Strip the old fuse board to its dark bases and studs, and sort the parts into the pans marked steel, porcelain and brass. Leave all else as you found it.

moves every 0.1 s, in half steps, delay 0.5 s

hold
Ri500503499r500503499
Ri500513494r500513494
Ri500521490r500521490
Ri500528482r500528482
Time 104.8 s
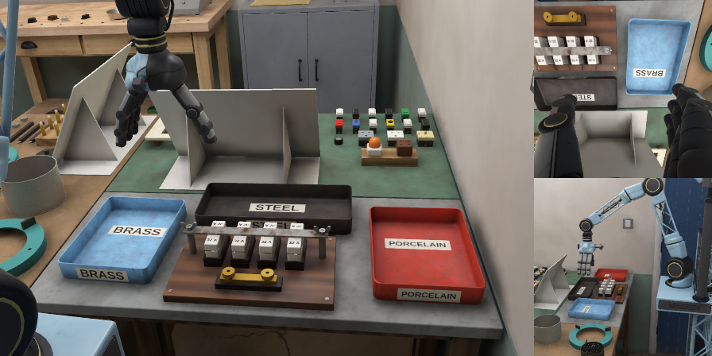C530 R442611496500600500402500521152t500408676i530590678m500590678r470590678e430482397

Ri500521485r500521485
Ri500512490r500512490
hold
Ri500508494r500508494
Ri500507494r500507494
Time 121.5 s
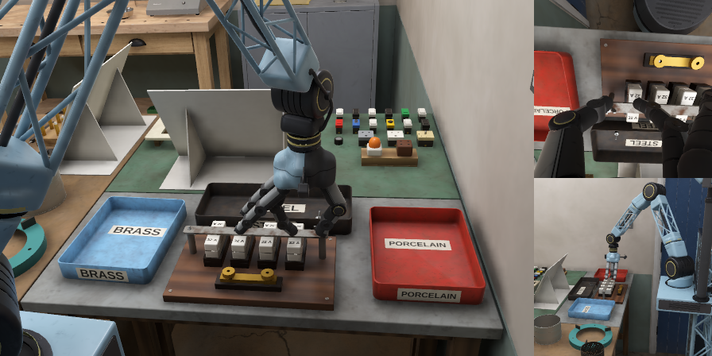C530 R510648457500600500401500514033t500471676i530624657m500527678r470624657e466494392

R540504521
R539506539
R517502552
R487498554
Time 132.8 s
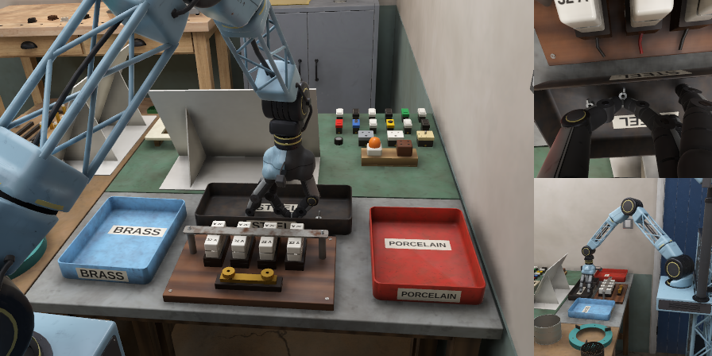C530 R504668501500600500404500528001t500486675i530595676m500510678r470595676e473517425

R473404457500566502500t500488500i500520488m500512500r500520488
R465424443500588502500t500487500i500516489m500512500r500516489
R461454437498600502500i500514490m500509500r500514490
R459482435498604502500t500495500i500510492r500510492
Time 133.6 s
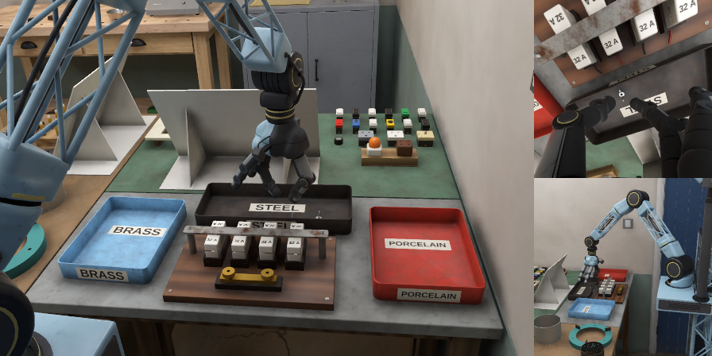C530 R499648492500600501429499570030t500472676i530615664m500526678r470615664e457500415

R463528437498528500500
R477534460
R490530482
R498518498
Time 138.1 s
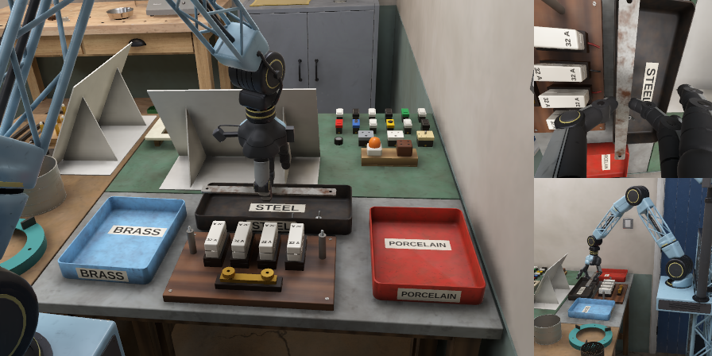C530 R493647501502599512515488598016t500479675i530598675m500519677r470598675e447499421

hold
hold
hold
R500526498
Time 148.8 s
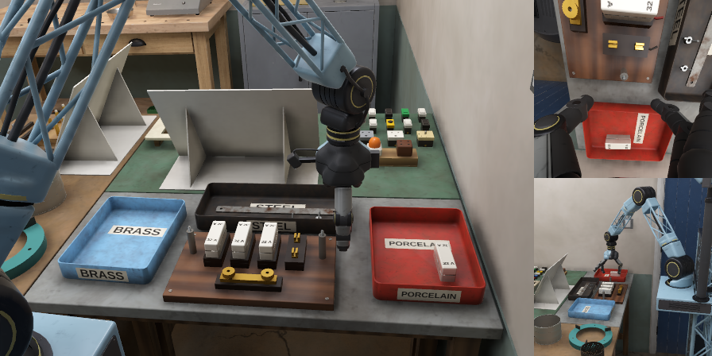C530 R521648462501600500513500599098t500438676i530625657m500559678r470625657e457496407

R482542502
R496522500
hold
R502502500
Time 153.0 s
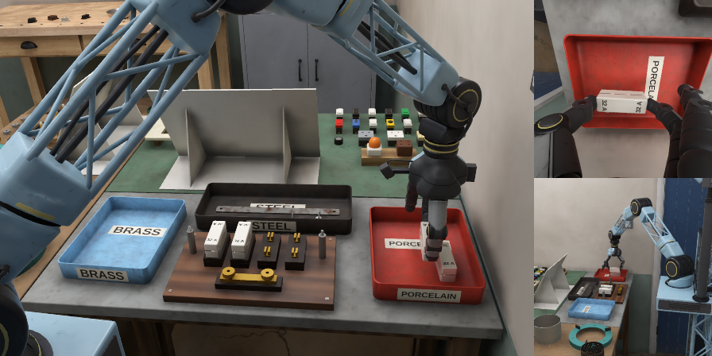C530 R570653455500600500518500598077t500447676i530598675m500547678r470598675e487518409

R500554498
R498540500
R498524500
R500510500
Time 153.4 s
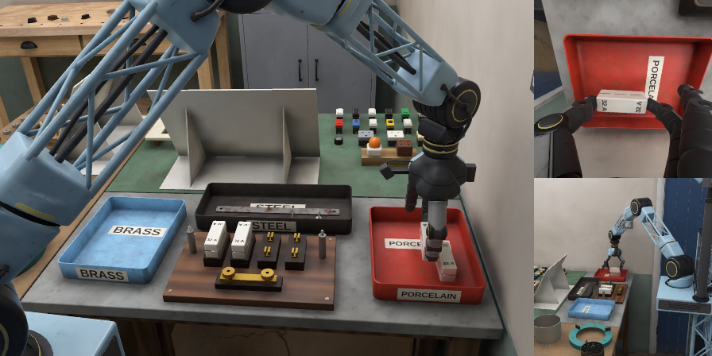C530 R570654455500600500518500598077t500447676i530598675m500547678r470598675e487518409

hold
R500500500
hold
hold
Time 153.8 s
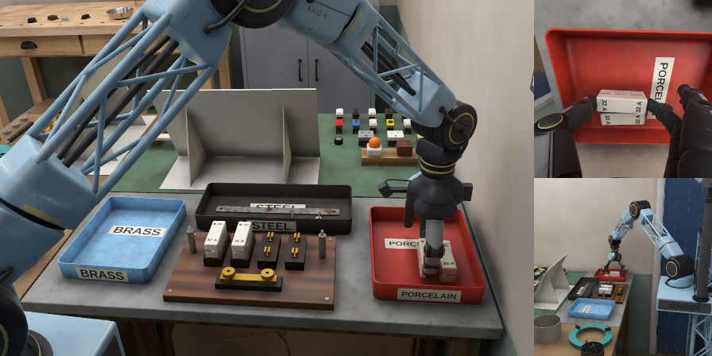C530 R570664455500600500518500598077t500447676i530598675m500547678r470598675e490523411

Rt500513499m500479497
R500498500t500499500m500499500
Rm500501500
hold
Rt500499500
Rm500501500
Rt500495500i500502499m500504500r500502499
R498494500t500491500i500514492m500511500r500514492
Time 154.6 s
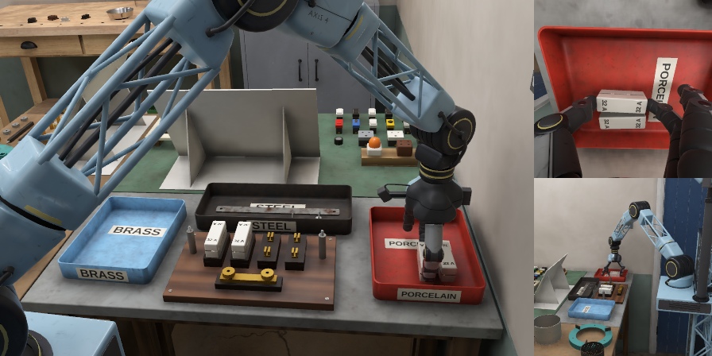C530 R570666455500600500518500598081t500444676i530598675m500549678r470598675e491524411

R496470500i500516490r500516490
R490444500t500496500i500515490m500507500r500515490
R464420505t500499500i500512491r500512491
R432418511t500502500i500512491r500512491
R398438518t500502500
R378468520i500506495r500506495
R370490521
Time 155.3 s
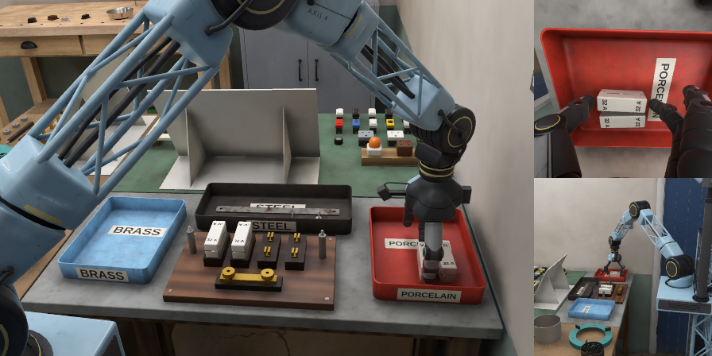C530 R569664455500600500518500598096t500438676i530608670m500557678r470608670e490523411

R368498521498498502500
R366500521
R368500523500498502500
R368498523
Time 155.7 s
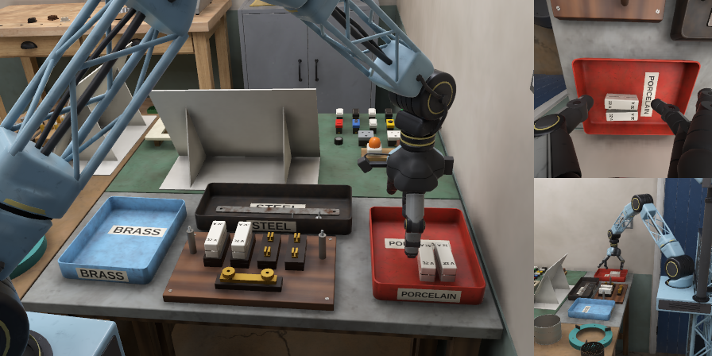C530 R554648457501600500518500598099t500438676i530623659m500560678r470623659e474507408

R368498521500498500500
R368500521
R368500521498498502500
R370500521
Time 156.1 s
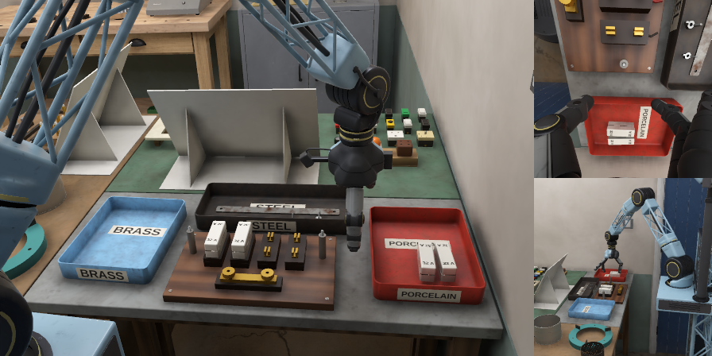C530 R527648461500600500517500599098t500438676i530624657m500560678r470624657e460498408

R376506518500498502500
R408528514
R448546509
R482548504
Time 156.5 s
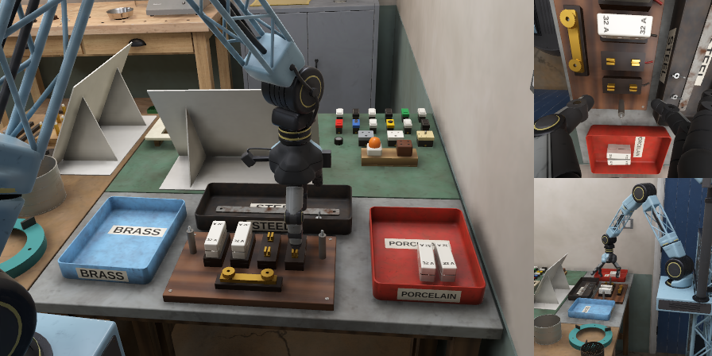C530 R501648465501600500516500599098t500438676i530624657m500560678r470624657e446491408

R496532500
R500514498
hold
hold
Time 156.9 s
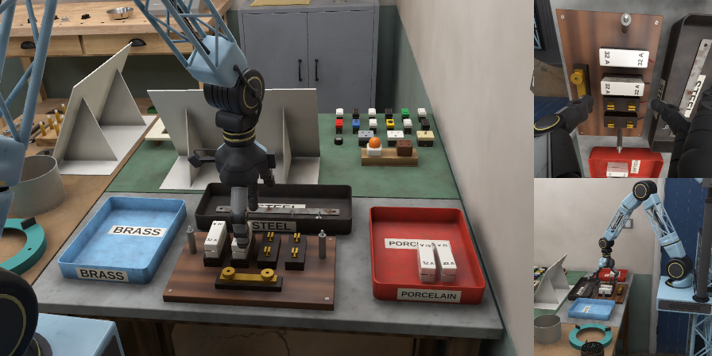C530 R479651468501600500515500599098t500438676i530624657m500560678r470624657e439490411

hold
Rt500503500m500497500
Rt500507500m500493500
Rt500510500m500490500
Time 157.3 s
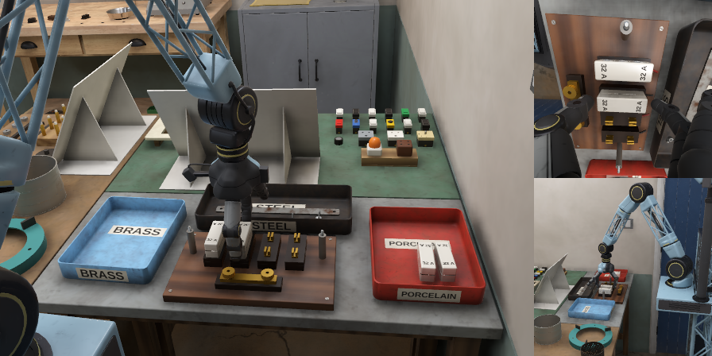C530 R478657468500600500515500599098t500438676i530624657m500560678r470624657e441492414

Rt500510500m500489500
Rt500508500m500495500
Rt500495500m500499500
R500498502t500507500i500498501m500481498r500498501
R500496502t500521497i500495504m500462491r500495504
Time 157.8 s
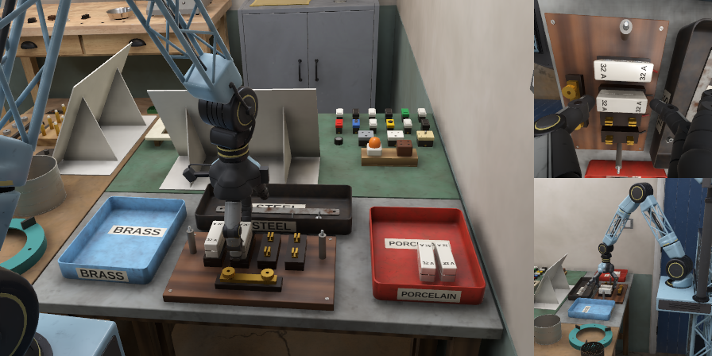C530 R478657469500600500515500599088t500443676i530624657m500554678r470624657e441492414

R500492500t500534494i500493506m500449483r500493506
R500488498t500534494i500492506m500452484r500492506
R500480498t500537492i500492506m500449482r500492506
R500470500t500534493i500492506m500452484r500492506
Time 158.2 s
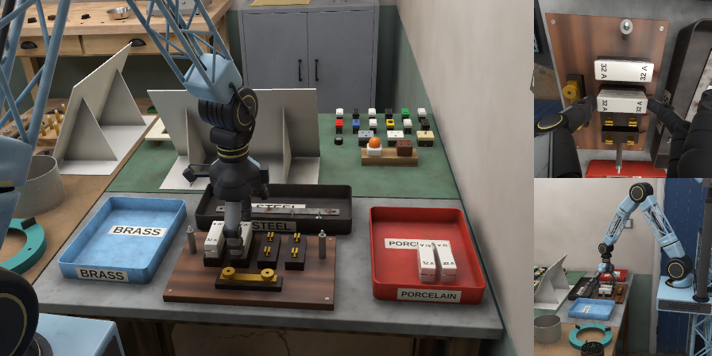C530 R478657469500600500515500599081t500444676i530624658m500549678r470624658e441492414

R498464500t500532494i500492505m500454485r500492505
R504458500t500529495i500492505m500456487r500492505
R526448495t500528496i500492505m500458489r500492505
R554450491t500527496i500492505m500460489r500492505
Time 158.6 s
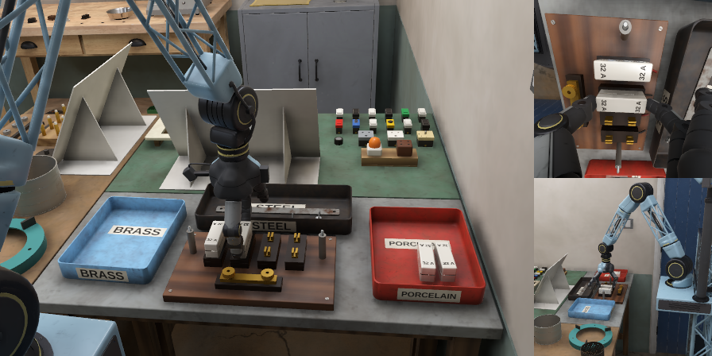C530 R478655469500600500515500599077t500446676i530615665m500546678r470615665e440491412

R590466486498502500500t500526496i500492505m500461489r500492505
R616486482498506500500
R630498481500506500500m500461490
R632502479500506500500
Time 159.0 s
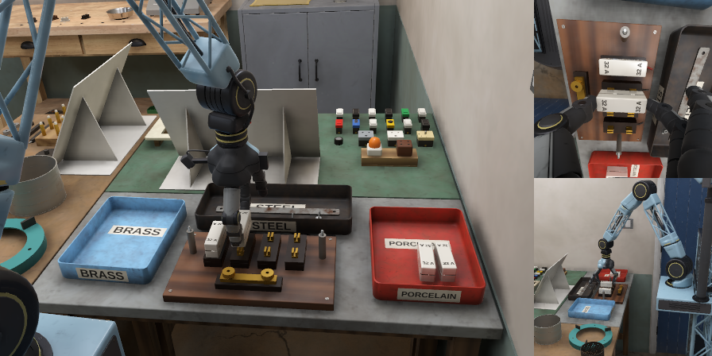C530 R478648469500600500515500599077t500446676i530607670m500546678r470607670e438489409

R630500477500504500500
R628500479500504500500
R628498479502506498500
R628498479
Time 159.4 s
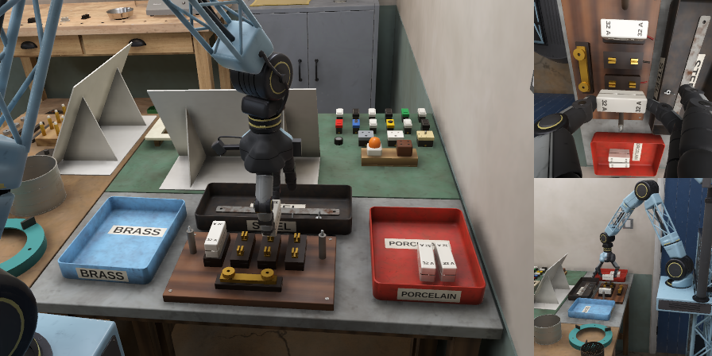C530 R497642466500600500517500599077t500446676i530599675m500547678r470599675e442489406

R628498479500504498500
R628504479500504500500
R618522482500506498500
R602540482
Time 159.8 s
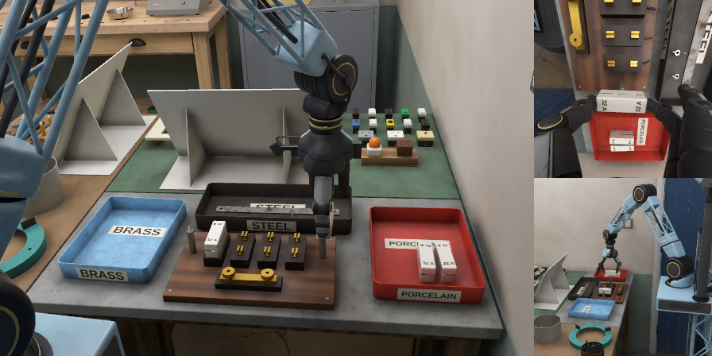C530 R527642461499600500521501598077t500446676i530598675m500547678r470598675e459497407

R564552491
R530550495
R504532500
R498510500
